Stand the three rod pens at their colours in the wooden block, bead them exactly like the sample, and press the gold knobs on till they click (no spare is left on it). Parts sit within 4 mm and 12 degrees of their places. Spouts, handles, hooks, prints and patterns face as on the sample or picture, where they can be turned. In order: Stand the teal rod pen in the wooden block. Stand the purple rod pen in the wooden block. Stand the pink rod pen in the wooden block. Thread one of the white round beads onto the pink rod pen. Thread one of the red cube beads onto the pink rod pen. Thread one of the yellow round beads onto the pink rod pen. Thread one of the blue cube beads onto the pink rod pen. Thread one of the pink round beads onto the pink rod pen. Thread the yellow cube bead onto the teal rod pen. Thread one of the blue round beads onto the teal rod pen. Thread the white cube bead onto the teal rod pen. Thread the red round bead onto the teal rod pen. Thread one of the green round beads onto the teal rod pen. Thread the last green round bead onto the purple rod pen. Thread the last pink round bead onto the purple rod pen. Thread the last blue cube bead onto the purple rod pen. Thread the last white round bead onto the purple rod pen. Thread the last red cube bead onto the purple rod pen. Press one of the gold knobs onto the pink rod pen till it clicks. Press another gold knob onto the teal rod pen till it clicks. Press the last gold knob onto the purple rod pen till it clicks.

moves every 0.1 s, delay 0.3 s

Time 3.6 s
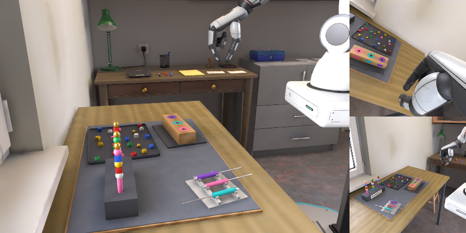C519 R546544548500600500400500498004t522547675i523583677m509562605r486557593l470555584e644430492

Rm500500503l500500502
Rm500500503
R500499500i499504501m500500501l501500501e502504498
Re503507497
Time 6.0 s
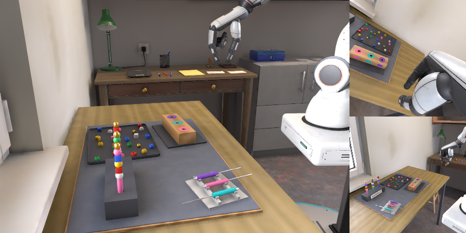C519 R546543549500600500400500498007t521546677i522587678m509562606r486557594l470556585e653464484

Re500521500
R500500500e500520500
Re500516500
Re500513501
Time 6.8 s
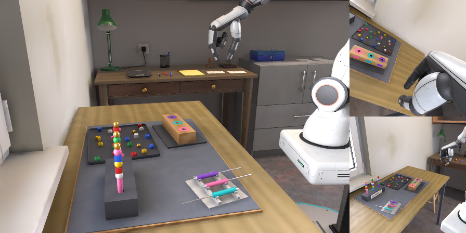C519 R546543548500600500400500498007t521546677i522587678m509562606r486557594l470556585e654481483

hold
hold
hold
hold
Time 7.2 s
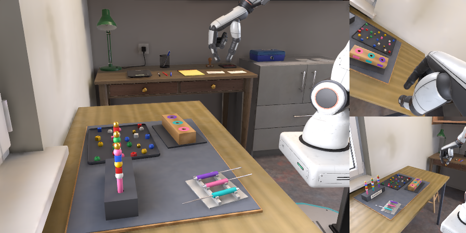C519 R546544548500600500400500498007t521546677i522587678m509562606r486557594l470556585e653484483

R498503493499497498500
R497506485498494496500
R495508476497491494500
R493510469495489493500
R491513465495487491500
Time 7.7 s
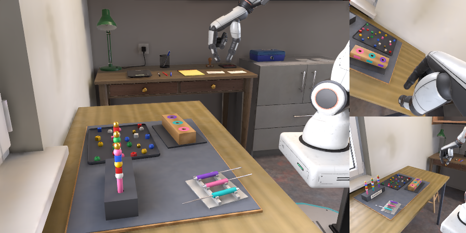C519 R546544547502600499400501496007t521546677i522587678m509562606r486557594l470556585e653484484

R491513463494486491500
R491513461494486491500
R492513461494485491500
R492513462494486491500
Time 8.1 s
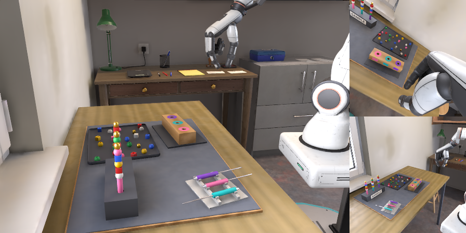C519 R544548534513599495403512480007t521546677i522587678m509562606r486557594l470556585e651483490

R491514462493486491500
R491514462493486491500
R491514461493486491500
R491513460494486491500
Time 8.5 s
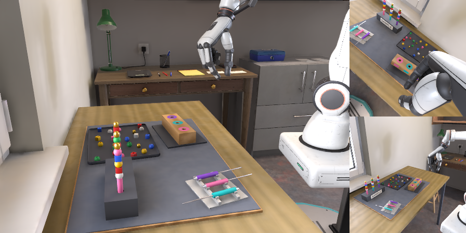C519 R541554517529595492412523458007t521546677i522587678m509562606r486557594l470556585e643481497

R492513462494487491500
R492515461493486492500
R492515459493486492500
R492514457494486493500
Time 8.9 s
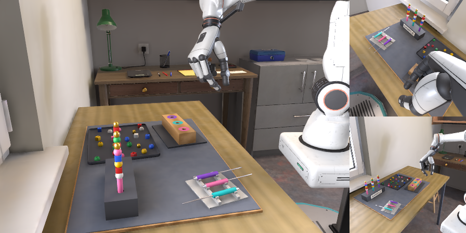C519 R538560500544590493428530438007t521546677i522587678m509562606r486557594l470556585e630480503

R492515456493485494500
R492515455493484496500
R493515454493484498500
R494514454493484500500
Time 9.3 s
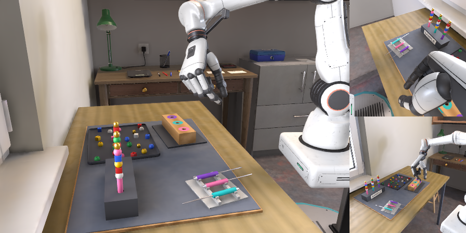C519 R535566482556583497448533421007t521546677i522587678m509562606r486557594l470556585e613483504

R493514454493484502500
R493514454493485502500
R494514454492485502500
R494514455492485503500
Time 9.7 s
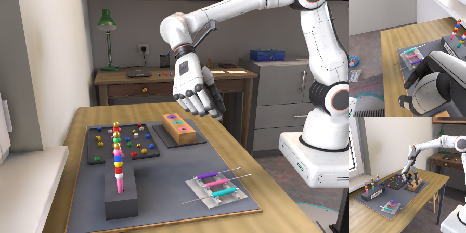C519 R532572462560580505472527408007t521546677i522587678m509562606r486557594l470556585e598488499

R494514454492484503500
R495514454493484503500
R494514454493485503500
R494514454492485502500
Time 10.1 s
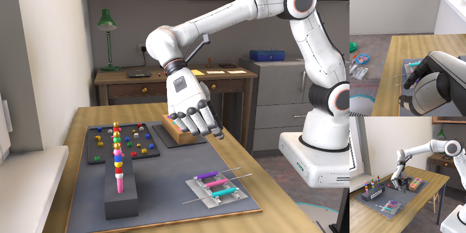C519 R529579442556582512495517402007t521546677i522587678m509562606r486557594l470556585e587495491

R494514456492485502500
R495512460493486503500
R496510465494488503500
R496507474495491502500
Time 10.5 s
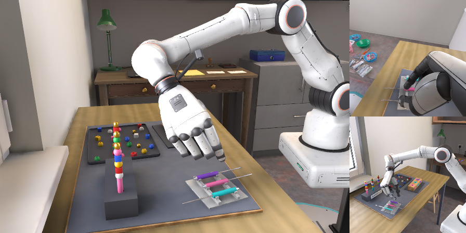C519 R526586422550585517520508402007t521546677i522587678m509562606r486557594l470556585e576506479

R497505485497494501500
R499501494
hold
R500498501
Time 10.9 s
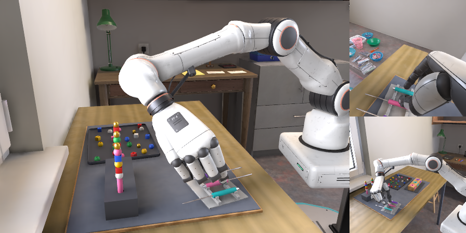C519 R523591406544588520538501408007t521546677i522587678m509562606r486557594l470556585e569519469

hold
hold
hold
R501498502
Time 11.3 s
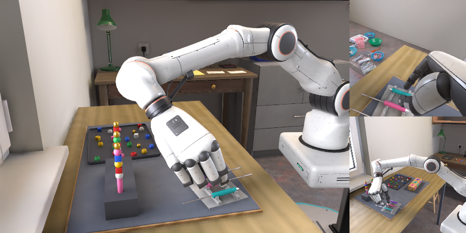C519 R523592404543588520540501408007t521546677i522587678m509562606r486557594l470556585e568521468

hold
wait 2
R504502499
R506505498
R506507498
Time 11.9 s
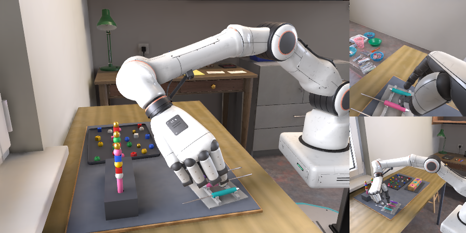C519 R523591404543588519540500408007t521546677i522587678m509562606r486557594l470556585e568521468

R504507498
R503507499499500500500
R502507500
R501506501
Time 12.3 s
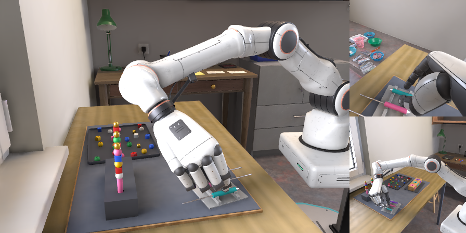C519 R525594403543588519540501408007t521546677i522587678m509562606r486557594l470556585e569520467

R501504501
R501502501
R500501501
hold
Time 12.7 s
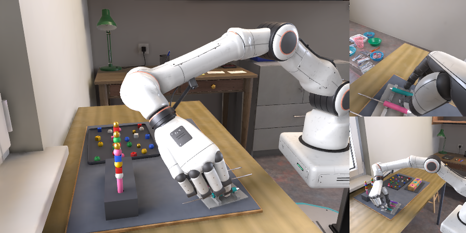C519 R525597403543588519540500408007t521546677i522587678m509562606r486557594l470556585e569520467

R501499501
hold
hold
Rt500503500i500498500
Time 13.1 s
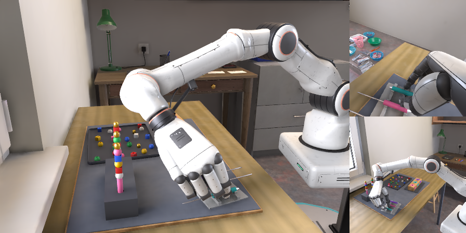C519 R525598403543588519540500408007t521546677i522587678m509562606r486557594l470556585e568521467

Rt500506500i500496500
hold
Rt500505500i500495500
Rt500504500i501496500
Rt500504500i500499500
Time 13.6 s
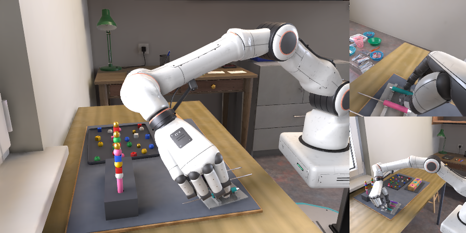C519 R525598403543588519540500408002t521550677i522584678m509562606r486557594l470556585e569521467

Rt500504500i500501500
Rt500501499i500498499
Rt500504498i501493498m500499498r500500498l500500498
Rt500502498m500499495r500500496l500500496
